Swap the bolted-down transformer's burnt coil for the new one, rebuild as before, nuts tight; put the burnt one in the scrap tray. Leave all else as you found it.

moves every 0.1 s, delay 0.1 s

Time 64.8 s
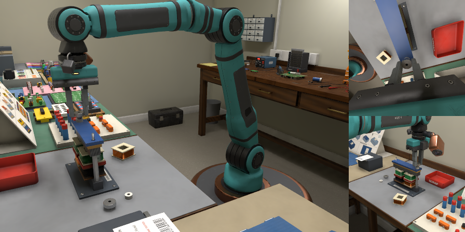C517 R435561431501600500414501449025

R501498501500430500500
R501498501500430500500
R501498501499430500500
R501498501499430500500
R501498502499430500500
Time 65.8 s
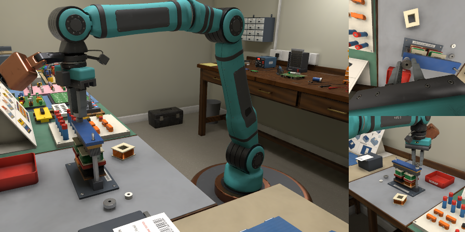C517 R435561431500600501586500449025

R501498502500430500500
R501498502500430500500
R500498502500430500500
R500498502501430500500
R500498502501430500500
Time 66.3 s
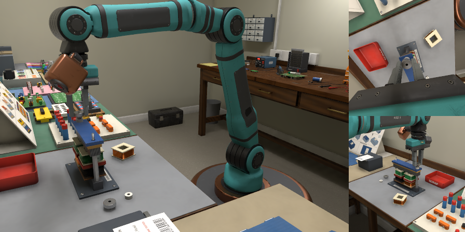C517 R436561431499600500588501548025

R500498502501430500500
R500498502501430500500
R500498502501430500500
R500498502501431500500
R500498502501447500500
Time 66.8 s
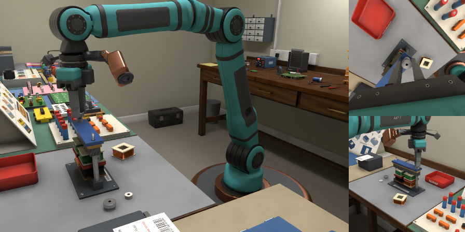C517 R436561431500600499503501600025

R500498501501469500500
hold
hold
R500499501500500501500
hold
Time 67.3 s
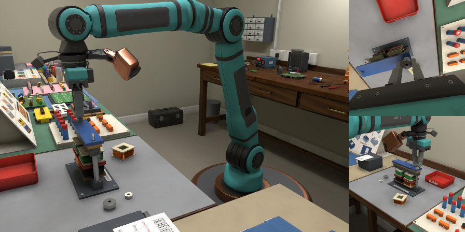C517 R436561431501600500457500590025

hold
R500499501500523500510
R500499501500547500500
R500499501500565500500
R501498501500570501500
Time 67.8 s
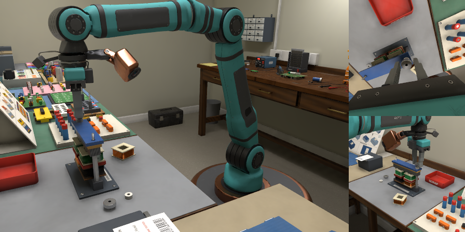C517 R435561431500600500477500597035

R501498501500570501500
R501498501500570500500
R501499500500569500500
R501499500499569500500
R501499500500570501500
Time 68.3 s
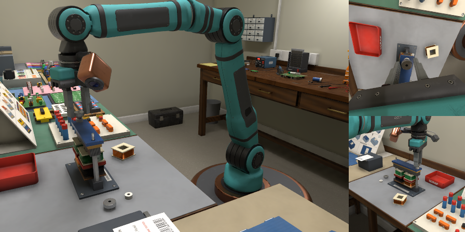C517 R435561432500600501572499570035

R502498501500570501500
R501498501500570501500
R501499501499569501500
R501498501499570501500
R501499500500570500500
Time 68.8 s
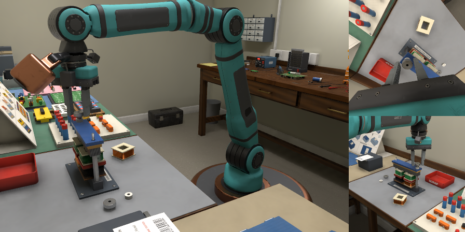C517 R435561432500600501599500484035

R501499500500570500500
R501499500500569500500
R501498500500569500500
R502498500500569500500
R501499500501570500500
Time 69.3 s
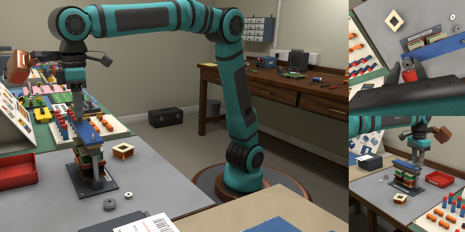C517 R435561432501600500527500404035

R501499501501570500500
R501499501501570500500
R501499500500570500500
R501499500500569500500
R501498500500569500500
